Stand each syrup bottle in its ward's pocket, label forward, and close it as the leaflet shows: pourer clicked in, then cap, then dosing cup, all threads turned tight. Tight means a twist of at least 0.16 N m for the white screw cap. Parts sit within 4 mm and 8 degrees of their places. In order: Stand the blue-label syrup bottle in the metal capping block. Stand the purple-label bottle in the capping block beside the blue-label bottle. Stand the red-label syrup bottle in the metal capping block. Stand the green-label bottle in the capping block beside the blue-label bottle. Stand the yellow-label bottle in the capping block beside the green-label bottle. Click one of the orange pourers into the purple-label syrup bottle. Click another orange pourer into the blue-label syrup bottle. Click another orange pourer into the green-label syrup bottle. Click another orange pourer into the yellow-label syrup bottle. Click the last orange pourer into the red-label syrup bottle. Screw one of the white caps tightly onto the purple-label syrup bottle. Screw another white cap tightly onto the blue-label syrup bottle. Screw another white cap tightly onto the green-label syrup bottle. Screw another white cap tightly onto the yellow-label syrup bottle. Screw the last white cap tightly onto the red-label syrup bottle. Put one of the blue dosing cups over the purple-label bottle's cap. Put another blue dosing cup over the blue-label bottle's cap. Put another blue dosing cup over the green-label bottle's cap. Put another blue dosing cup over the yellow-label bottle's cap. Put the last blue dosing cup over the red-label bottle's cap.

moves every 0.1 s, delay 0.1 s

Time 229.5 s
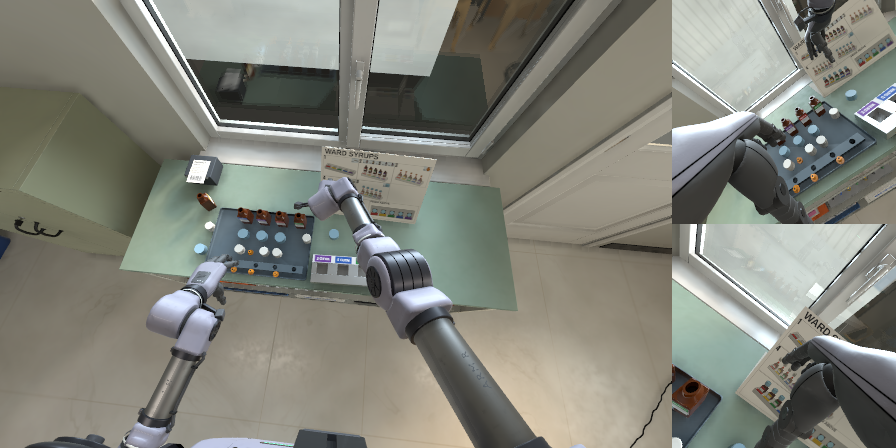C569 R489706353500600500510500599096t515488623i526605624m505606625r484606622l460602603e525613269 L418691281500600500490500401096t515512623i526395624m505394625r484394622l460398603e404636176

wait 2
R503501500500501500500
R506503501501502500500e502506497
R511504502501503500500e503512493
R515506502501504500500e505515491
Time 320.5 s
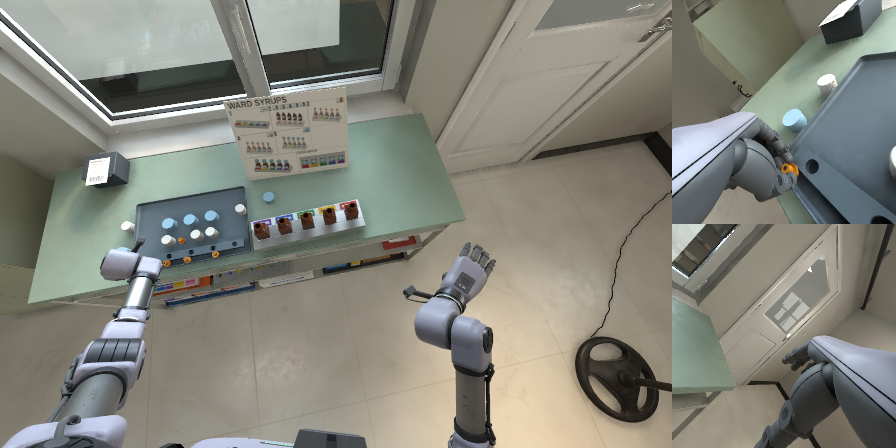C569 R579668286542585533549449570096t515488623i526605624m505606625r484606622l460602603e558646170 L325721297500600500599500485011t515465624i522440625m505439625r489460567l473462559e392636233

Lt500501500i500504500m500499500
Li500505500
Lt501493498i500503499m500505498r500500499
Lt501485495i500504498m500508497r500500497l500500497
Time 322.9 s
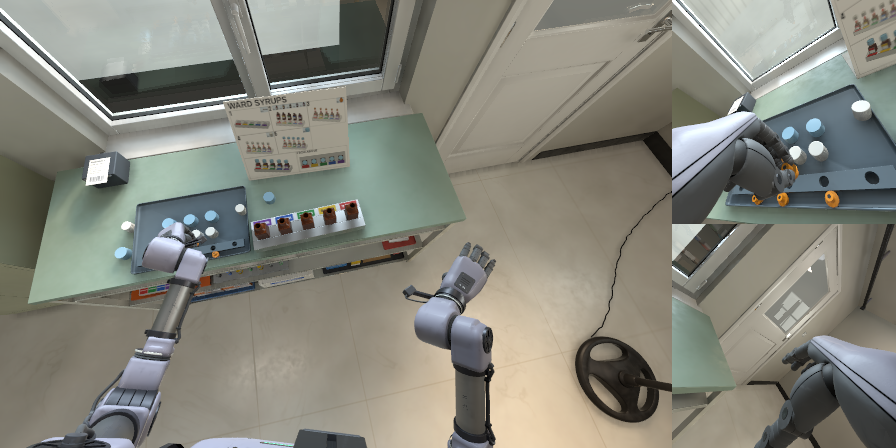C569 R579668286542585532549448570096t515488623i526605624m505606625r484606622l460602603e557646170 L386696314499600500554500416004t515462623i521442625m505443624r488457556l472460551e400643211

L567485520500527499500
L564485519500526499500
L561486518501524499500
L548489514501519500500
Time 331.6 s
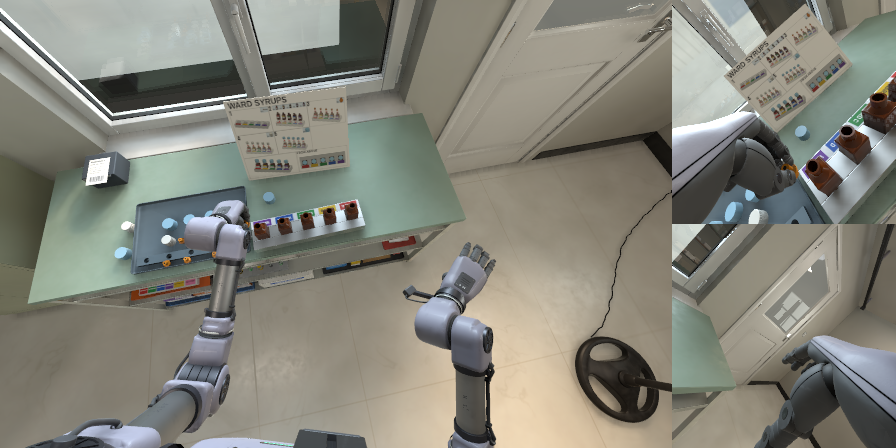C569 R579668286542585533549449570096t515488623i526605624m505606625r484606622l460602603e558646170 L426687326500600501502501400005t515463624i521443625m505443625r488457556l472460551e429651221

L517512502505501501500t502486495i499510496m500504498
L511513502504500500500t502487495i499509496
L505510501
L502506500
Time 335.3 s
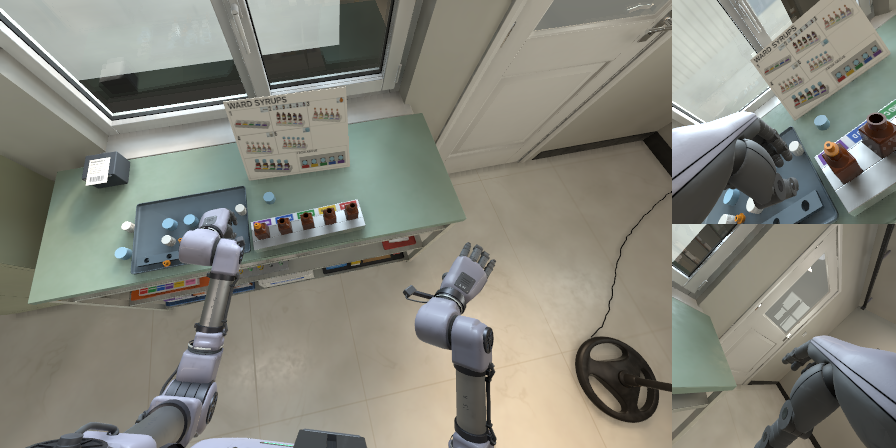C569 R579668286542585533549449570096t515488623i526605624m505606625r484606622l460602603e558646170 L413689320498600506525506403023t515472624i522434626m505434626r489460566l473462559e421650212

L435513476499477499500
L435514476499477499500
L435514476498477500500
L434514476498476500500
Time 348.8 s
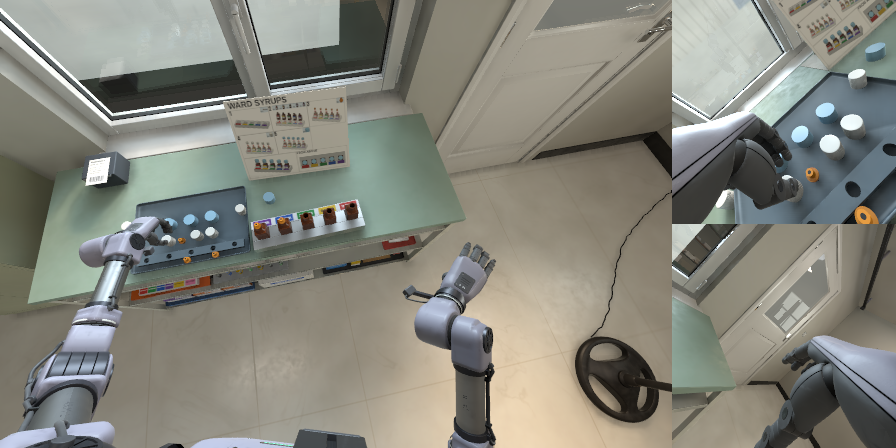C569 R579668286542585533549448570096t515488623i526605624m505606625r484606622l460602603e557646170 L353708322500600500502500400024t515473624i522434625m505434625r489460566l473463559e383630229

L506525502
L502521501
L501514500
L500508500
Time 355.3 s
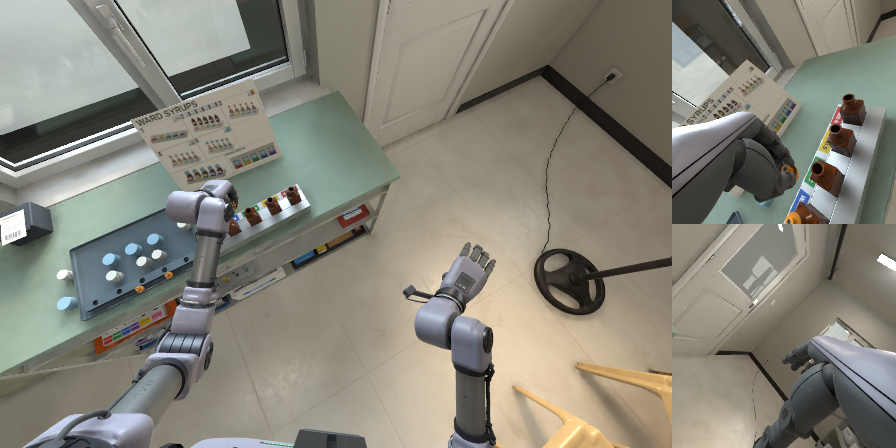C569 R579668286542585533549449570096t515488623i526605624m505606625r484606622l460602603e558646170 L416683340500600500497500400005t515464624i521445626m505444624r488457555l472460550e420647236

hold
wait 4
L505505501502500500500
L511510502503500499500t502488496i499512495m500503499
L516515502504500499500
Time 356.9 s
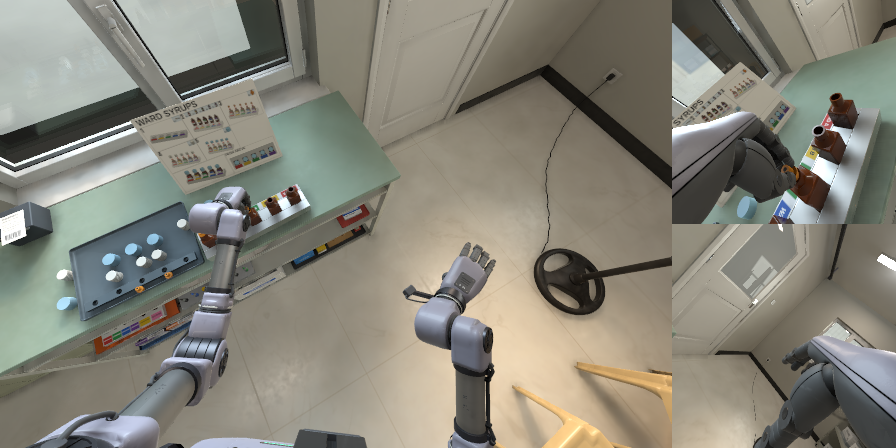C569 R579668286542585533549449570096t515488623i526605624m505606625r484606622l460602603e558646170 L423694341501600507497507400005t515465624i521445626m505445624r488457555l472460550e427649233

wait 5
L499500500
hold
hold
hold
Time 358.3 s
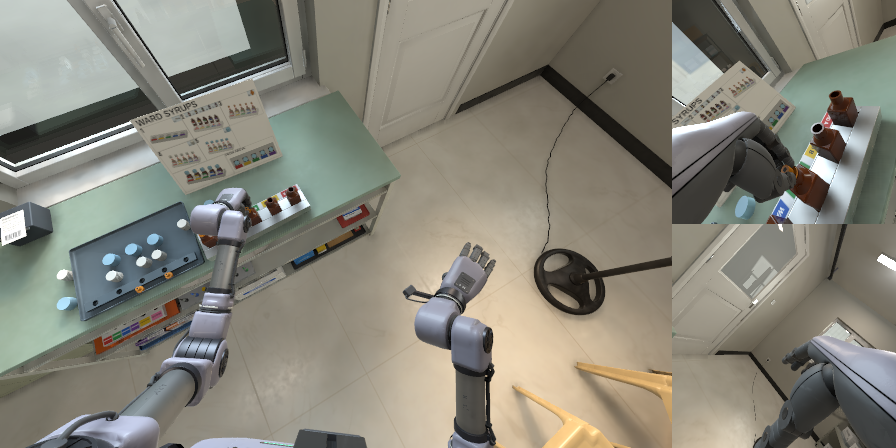C569 R579668286542585533549448570096t515488623i526605624m505606625r484606622l460602603e558646170 L423696342501600508497508400005t515465624i521445626m505445624r488457555l472460550e427649233

L500511497t503482494m500504499
Lt503480493i499511496m500506497
Li499511495
hold
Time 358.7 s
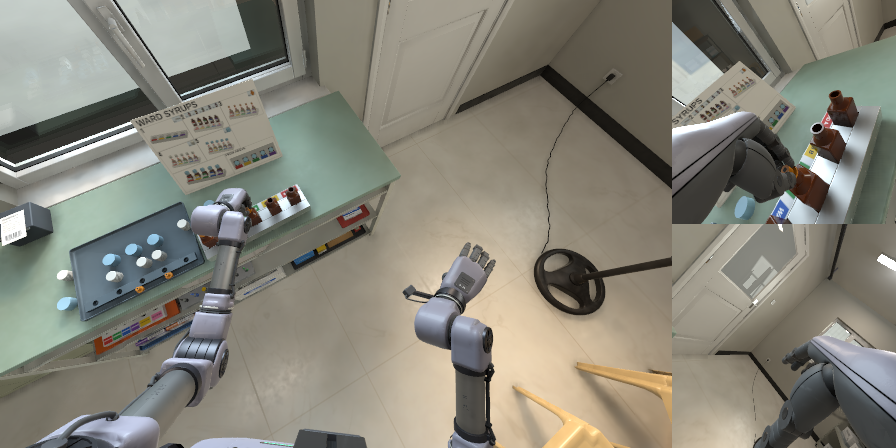C569 R579668286542585533549449570096t515488623i526605624m505606625r484606622l460602603e558646170 L423696342501600508497508400004t515465624i521445625m505446624r488457555l472460550e428649233

hold
L500507498t501490497i499506498m500503499
L500504499t500501500i500501500m500501500
L500501499i500499500m500499500
L499500499t500501500
L499500500t500501500i500499500m500499500
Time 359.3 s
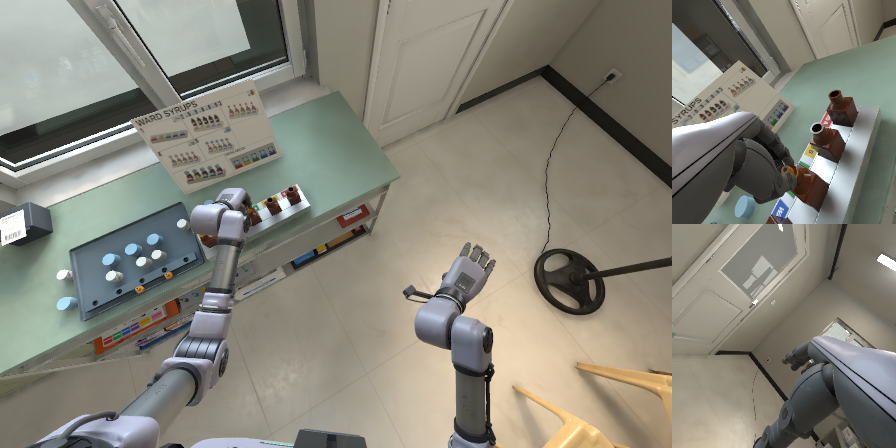C569 R579668286542585533549449570096t515488623i526605624m505606625r484606622l460602603e558646170 L423696341501600507497507400007t515466624i521444626m505444624r488457555l472460550e427649233

L500499500i500499500m500499500
Lt500505500i500495500m500494500r500500501
L500500500t500508500i501489499m500490500r500502505l500501504
Lt500506501m500492501r500502507l501502506
L500497500t500501500i500497500m500498501r500502508l501502506
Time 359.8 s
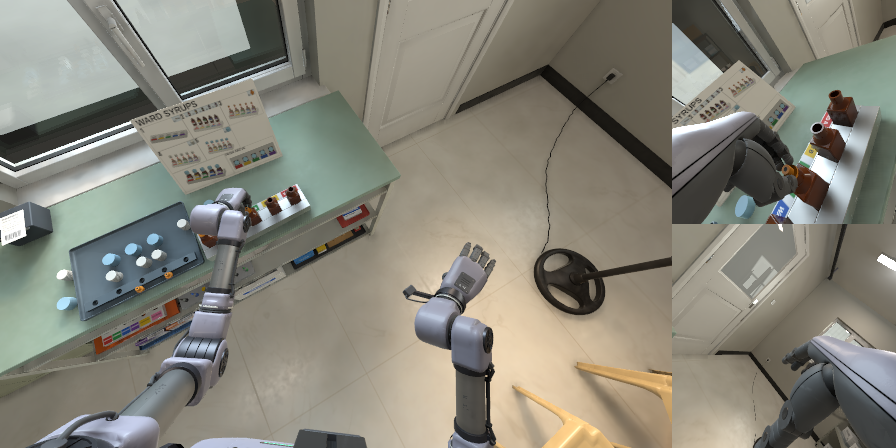C569 R579667286542585533549449570096t515488623i526605624m505606625r484606622l460602603e558646170 L423696341501600507497507400017t515471624i522439625m505439624r488458557l472460551e427649233

L500487500t501500500i500499500m500499501l500501504
L495479496500497500500t500499500i500501500r500500504l500501503
L480477485499487500500r500500502
L465484473499476500500m500499500l500500502
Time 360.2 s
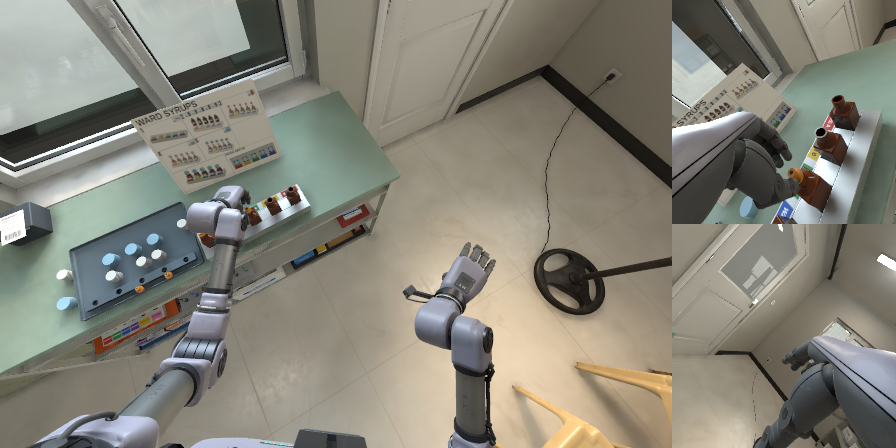C569 R579667286542585533549448570096t515488623i526605624m505606625r484606622l460602603e558646170 L422691341501600508499508400023t515473624i522434625m505435625r489460565l473462558e426649232

L454494465499468500500
L447502460499464500500
L445505459498463500500
L445506459498463500500
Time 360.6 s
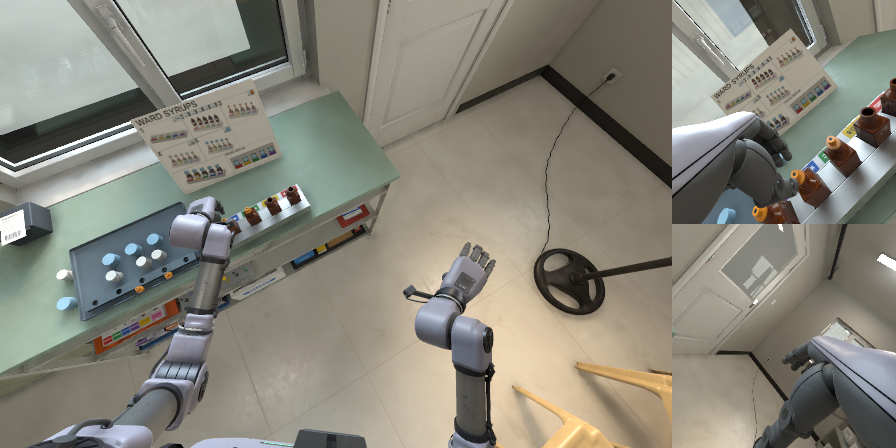C569 R579668286542585533549449570096t515488623i526605624m505606625r484606622l460602603e558646170 L404687327499600506541506409023t515472624i522434625m505434625r489460566l473462560e417649221

L446506460499462500500
L445506459499462500500
L444506458499462499500
L444506458498462499500
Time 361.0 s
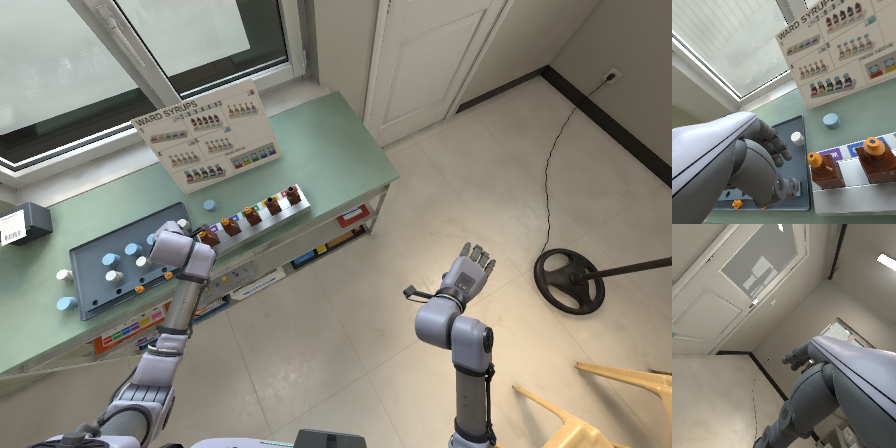C569 R579668286542585533549449570096t515488623i526605624m505606625r484606622l460602603e558646170 L381689310497600503582504443023t515472624i522434625m505434625r489460566l473462560e403644212

L444506458498462499500
L444506458499462499500
L443506458499462499500
L444507459499462499500
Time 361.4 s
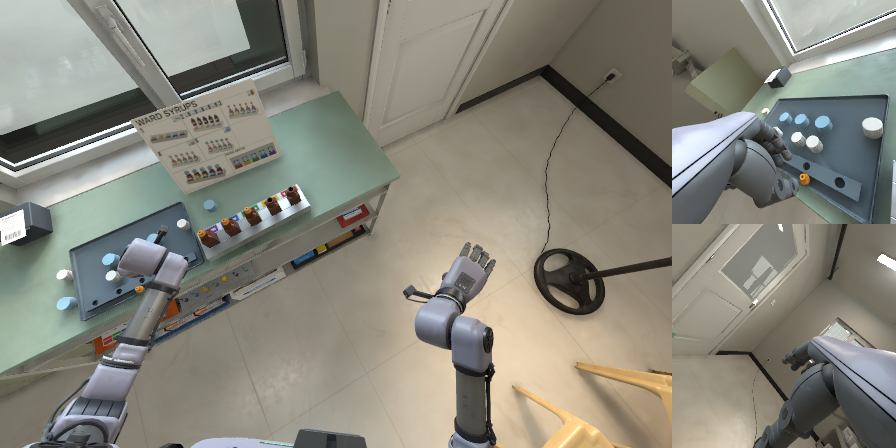C569 R579668286542585533549449570096t515488623i526605624m505606625r484606622l460602603e558646170 L358692292499600501600501494023t515472624i522434625m505434625r489460566l473462560e387635208

L450511463499466499500
L459517468499472499500
L476522481499483500500
L492522494
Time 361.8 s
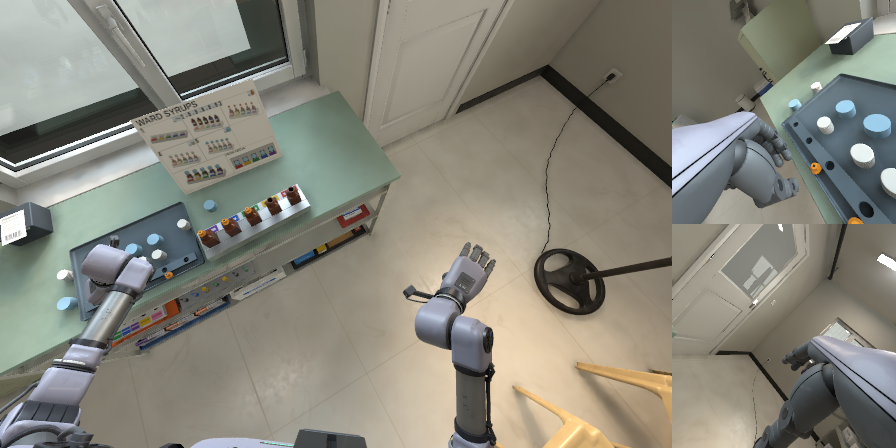C569 R579668286542585533549449570096t515488623i526605624m505606625r484606622l460602603e558646170 L337697277500600500590500543023t515472624i522434625m505434625r489460566l473462560e376625209

L500515500
L501505500
hold
hold
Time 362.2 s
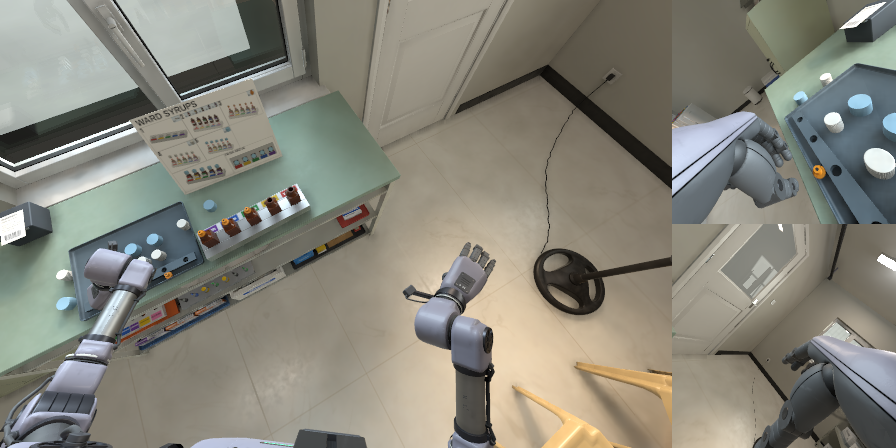C569 R579668286542585533549449570096t515488623i526605624m505606625r484606622l460602603e558646170 L334703275500600500588500548023t515472624i522434625m505434625r489460566l473462560e380629212

hold
hold
hold
L497507503
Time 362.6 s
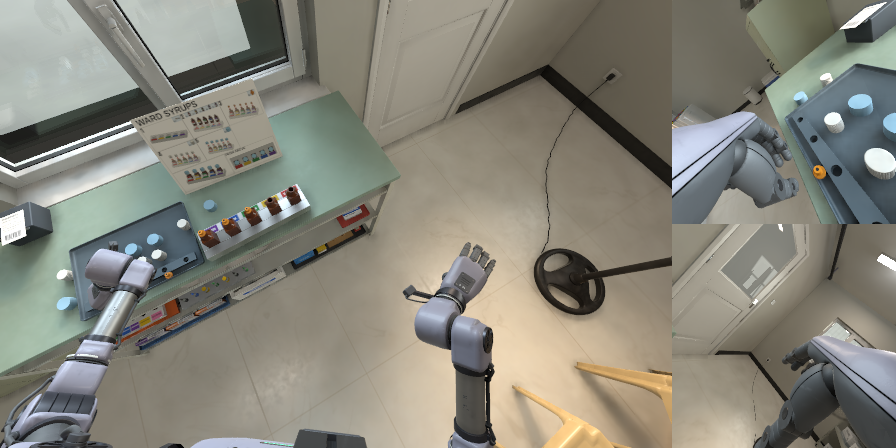C569 R579668286542585533549449570096t515488623i526605624m505606625r484606622l460602603e558646170 L335703275500600500588500547023t515472624i522434625m505434625r489460566l473462560e380629212

L494515507
L491522510
L490525511
L492526508
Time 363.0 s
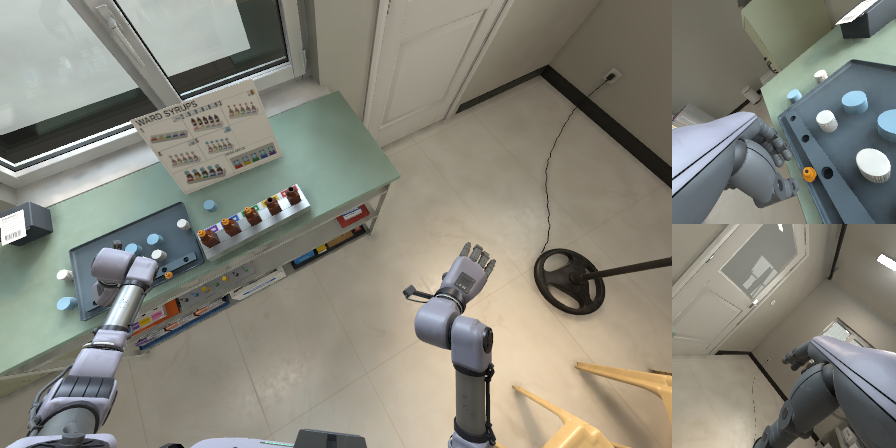C569 R579667286542585533549448570096t515488623i526605624m505606625r484606622l460602603e557646170 L332710278500600500588500547023t515472624i522434625m505434625r489460566l473462560e384633217

L495526505
L498522502
L500515501
L500508500
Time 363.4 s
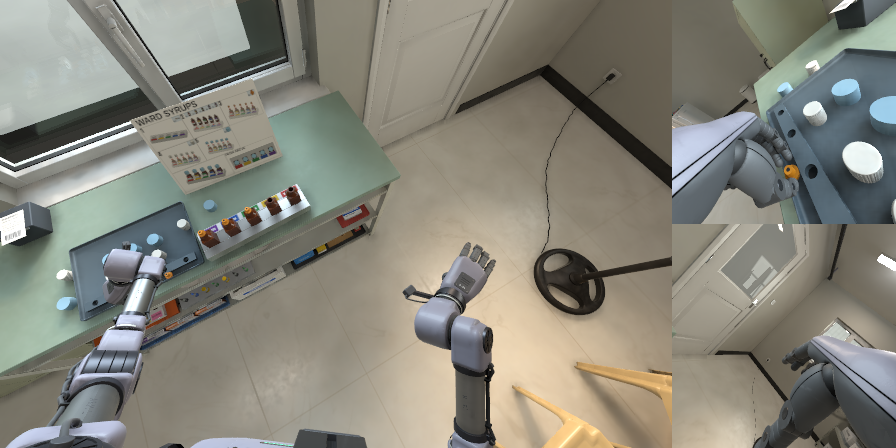C569 R579668286542585533549448570096t515488623i526605624m505606625r484606622l460602603e557646170 L330719280500600500588500547023t515472624i522434625m505434625r489460566l473462560e391636228

hold
hold
hold
Lt500496500i500502500m500503500
Lt500495500i500504500m500505500
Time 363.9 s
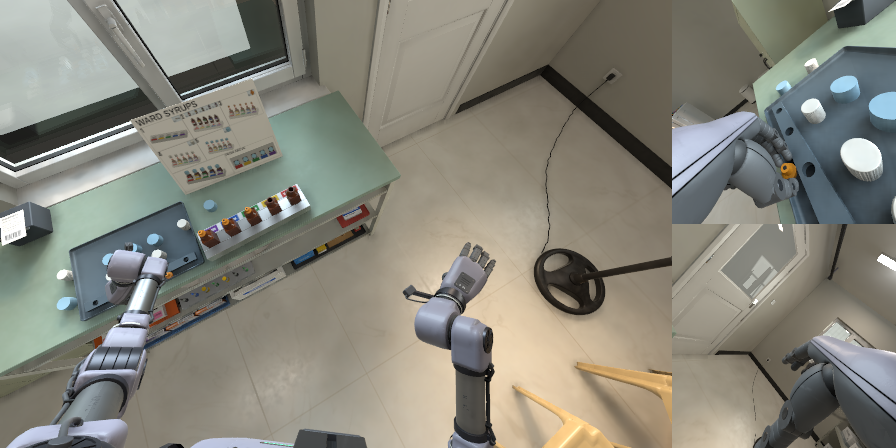C569 R579668286542585533549449570096t515488623i526605624m505606625r484606622l460602603e558646170 L330721280500600500588500547023t515472624i522434625m505434625r489460566l473462560e393637229

Lt500495500
Lt500495500i500504500m500505500
Lt500496500i500504500m500505500
Lt500496500i500504500m500505500
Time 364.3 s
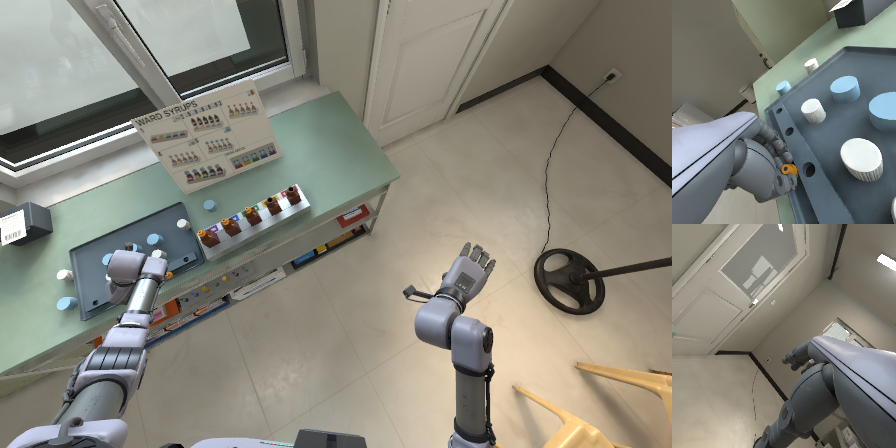C569 R579668286542585533549449570096t515488623i526605624m505606625r484606622l460602603e558646170 L330721280500600500588500547012t515466624i522439625m505440625r489460566l473462560e393637229

Lt501500500i500504501m500500499
Li500504500
Lt500500499i500505500
Lt500498499i500503499
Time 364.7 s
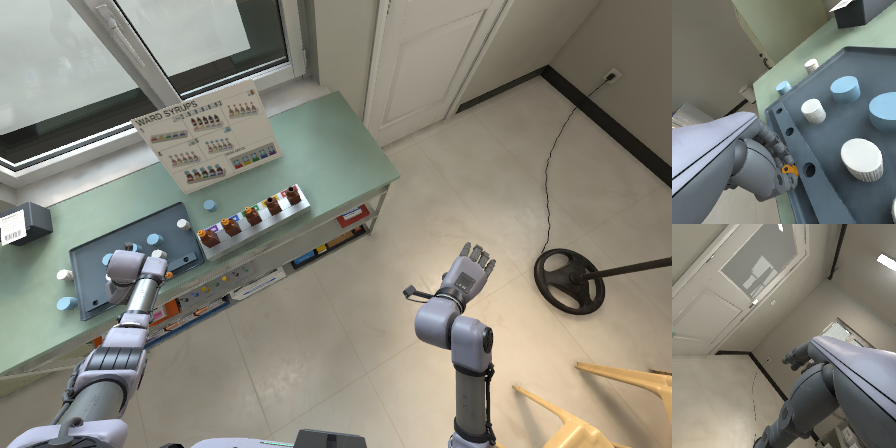C569 R579668286542585533549449570096t515488623i526605624m505606625r484606622l460602603e558646170 L330721280500600500588500547010t515467625i521443626m505440625r489460566l473462560e393637229

Lt501489497i500504498m500504499r500500499l500500499
Lt502482495i499507497m500507498r500500497l500500497
Lt502479493i499509497m500509497
Lt502485495i499508497m500508497r500500497
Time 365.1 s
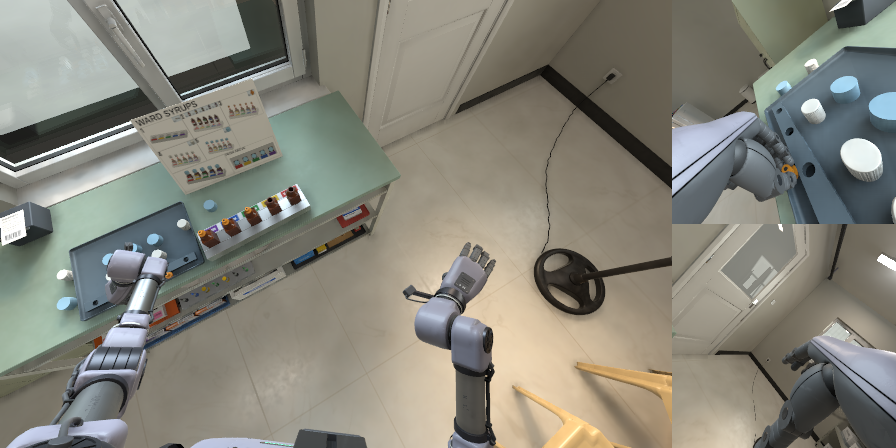C569 R579668286542585533549449570096t515488623i526605624m505606625r484606622l460602603e558646170 L330721280500600500588500547007t515464624i521443625m505440625r489460564l473462558e393637229

Li499509497m500509496r500500497l500500498
Lt502487496l500500498
Lr500500497l500500498
Lr500499497l500500498
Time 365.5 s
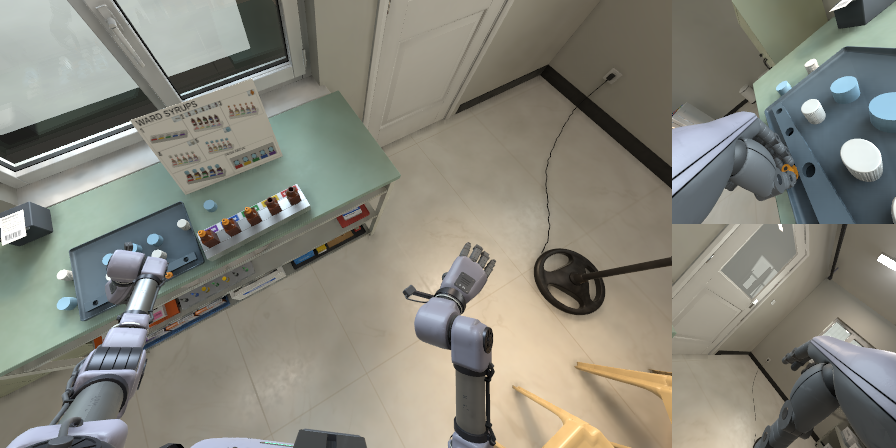C569 R579668286542585533549449570096t515488623i526605624m505606625r484606622l460602603e558646170 L330721280500600500588500547007t515464624i521444626m505440626r489460561l473462555e393637229

hold
L500495500t502486495i499508497r500499497l500499498
L500485500
L503474505500503500500
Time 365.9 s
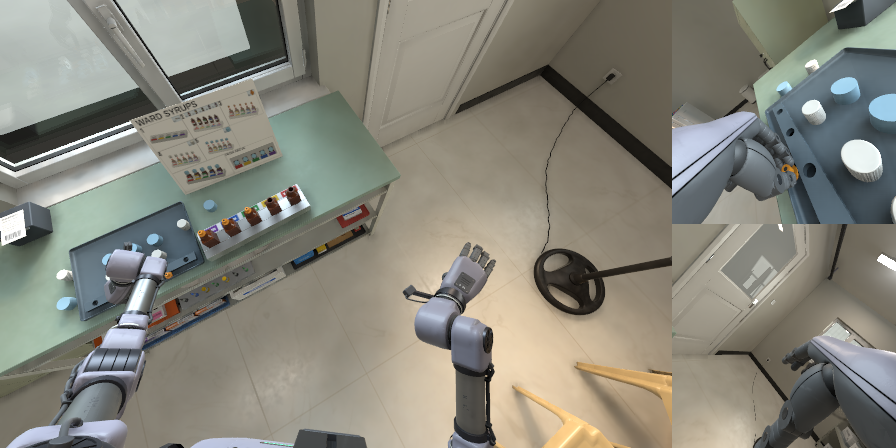C569 R579668286542585533549449570096t515488623i526605624m505606625r484606622l460602603e557646170 L330719280500600500588500547007t515464624i521444626m505440626r488459557l473462553e392637228

L509465514500508500500t502485495m500509495r500499499l500499498
L519466527500515499500t502483494i499509496m500510494
L529476542500523499500t502481493i499510496m500511494
L535486552500528499500t502480493i499511496m500512494r500499500l500499499
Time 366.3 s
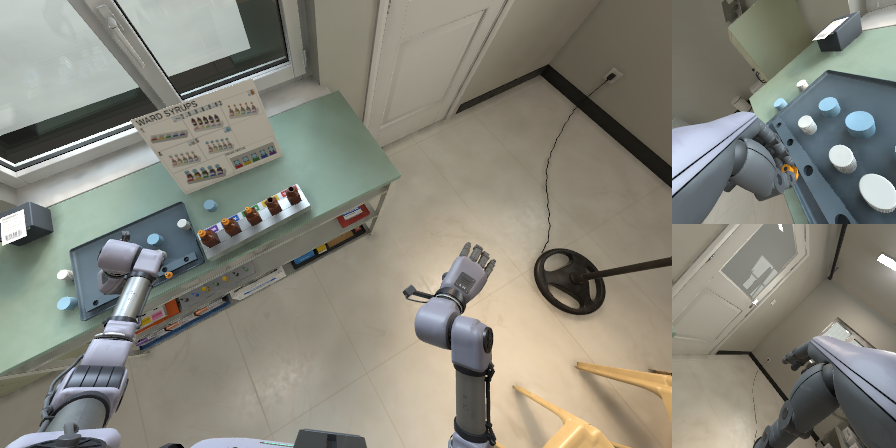C569 R579668286542585533549449570096t515488623i526605624m505606625r484606622l460602603e558646170 L335706288500600500595500533007t515464624i521444625m505440625r488458556l472461551e387634221

L538490555500530500500
L536491554500530500500t503483493i499510496m500511494
L536491553501531500500t503481493i499511496m500513494
L537491554501531500500
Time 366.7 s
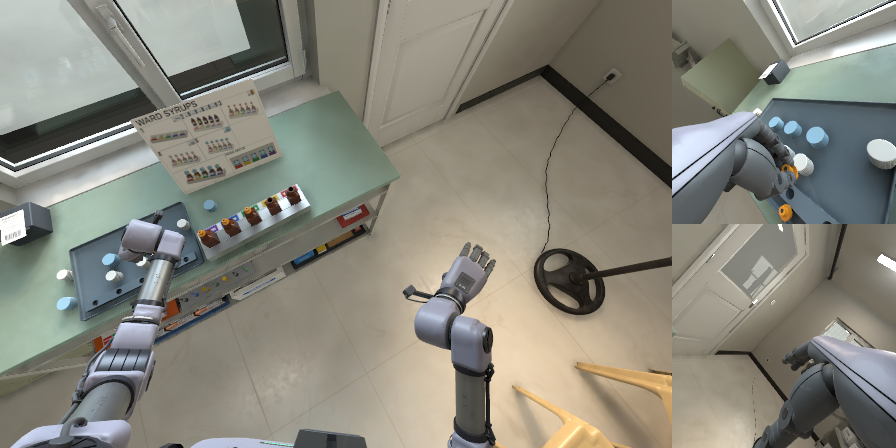C569 R579668286542585533549448570096t515488623i526605624m505606625r484606622l460602603e557646170 L351701311500600499599500489007t515464624i521444625m505440625r488457556l472460550e396639228

L538491554501531500500
L541491550501531500500m500513493
L546490544500532500500
L553491534500533499500
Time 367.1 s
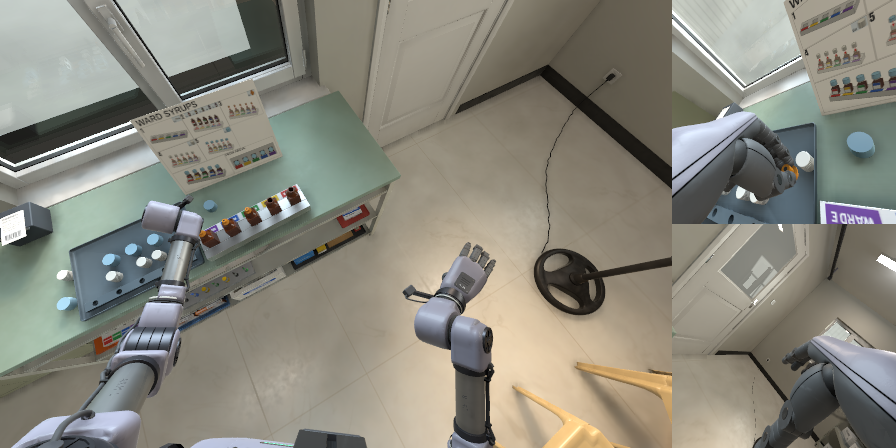C569 R579668286542585533549448570096t515488623i526605624m505606625r484606622l460602603e557646170 L368697333499600500584500446007t515464624i521444626m505440626r488457556l472460550e405641238

L558491524501533499500
L563491518501533499500
L563491514500532499500
L563490514500532499500
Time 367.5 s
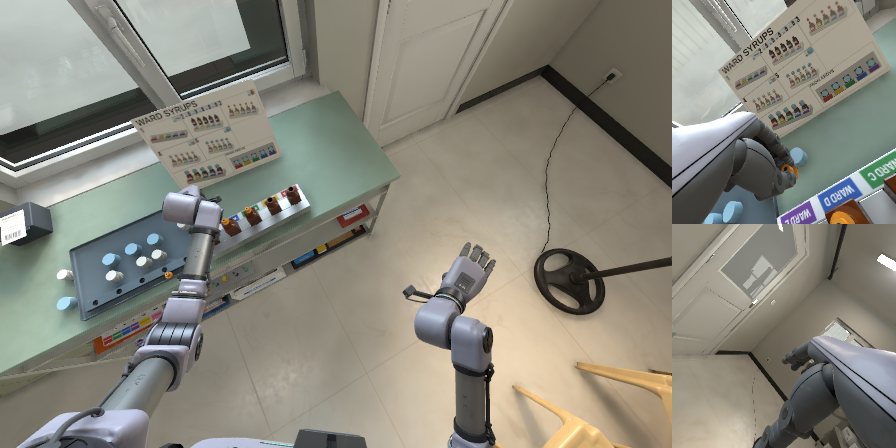C569 R579668286542585532549449570096t515488623i526605624m505606625r484606622l460602603e557646170 L393693343500600500549500413007t515464624i521444626m505440626r488457556l472460550e415644240

L562491514500532499500
L561492513500531499500
L558492512500529499500
L550492510500525499500
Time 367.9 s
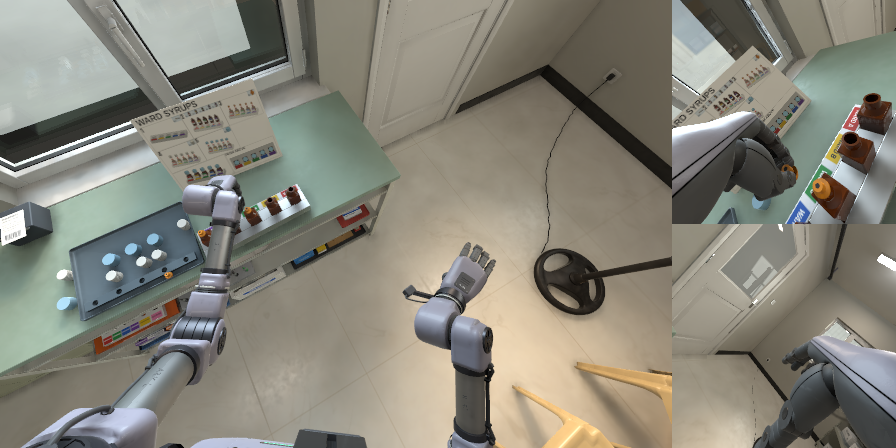C569 R579668286542585533549448570096t515488623i526605624m505606625r484606622l460602603e557646170 L419689349499600500505500400007t515464624i521444626m505440626r488457556l472460550e426646243

L538494507500519499500
L522497504500512499500
L509499502t503484494i499508496m500512493
Lt503487496i499507497m500511494
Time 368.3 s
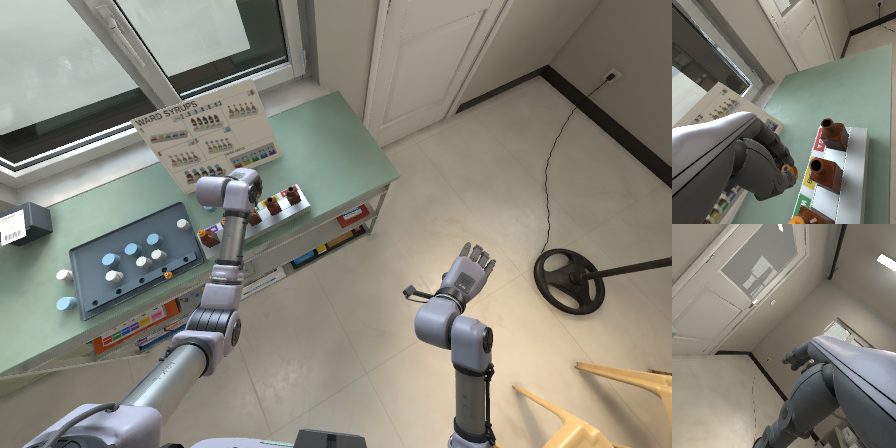C569 R579668286542585533549448570096t515488623i526605624m505606625r484606622l460602603e557646170 L433687352500600501480501402007t515464624i521444626m505440626r488457556l472460550e434645248

L500501499
Lt502487496m500510494
Lt501487496
hold
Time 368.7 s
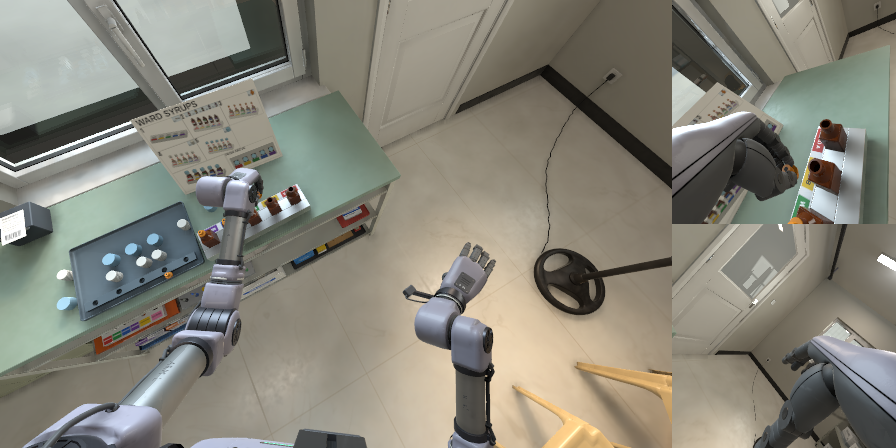C569 R579668286542585533549449570096t515488623i526605624m505606625r484606622l460602603e558646170 L434687351500600500480500402007t516465624i521444625m505441625r488457556l472460550e434645248

hold
L510504500501501497500
L518509499503501495500
L518513499503500495500t501490497i499507498m500501500
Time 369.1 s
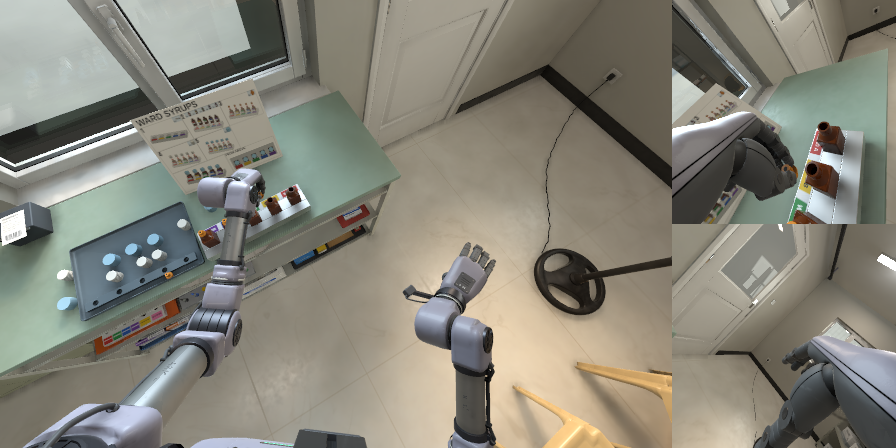C569 R579668286542585533549449570096t515488623i526605624m505606625r484606622l460602603e558646170 L436688352503600501480502402005t515464624i521444625m505444623r488457556l472460550e434645248

L513514499502500496500t501487496m500502500
L506510500t501486495i499508497
L502506500i499509497m500504499
L500506500
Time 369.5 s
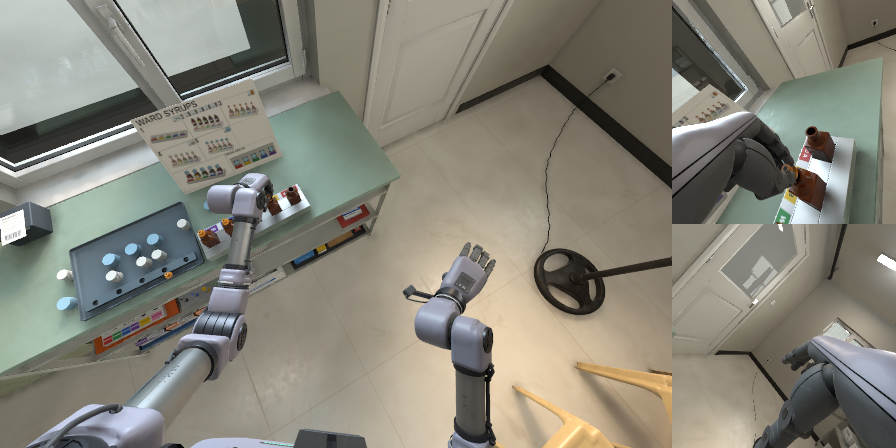C569 R579668286542585533549449570096t515488623i526605624m505606625r484606622l460602603e558646170 L441693351507600504480505402005t515463624i521443626m505443624r488457556l472460550e437646246

L500507500t502487496m500505498
hold
hold
L500500500
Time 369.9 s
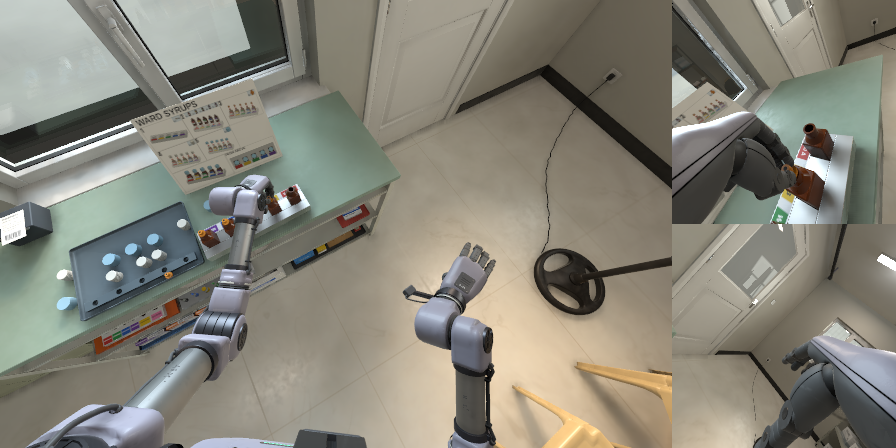C569 R579668286542585533549449570096t515488623i526605624m505606625r484606622l460602603e558646170 L441695351507600504480505402005t515463624i521444626m505444624r488457556l472460550e437646246

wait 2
L500503500
L500506500
L500506499
L500509498t502484494i499510496m500505498
